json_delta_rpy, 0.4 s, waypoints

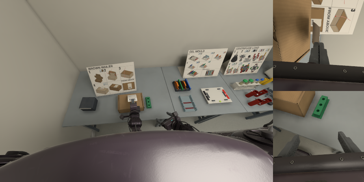R 306 -225 137, 64 30 -71, 43 -90 0, 91. L 443 -4 168, 93 3 -37, 37 1 93, 0. Base. Camera 121 -8 830, 53 -4 -85, -8 -100 0

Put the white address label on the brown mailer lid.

{"right": {"position": {"x": 0.0, "y": -0.3, "z": -0.1}}, "left": {"position": {"x": 1.6, "y": 1.1, "z": -28.8}, "grip": 0.04}, "base": {"forward": 0.2, "left": 0.1, "turn_left": 0.0}}
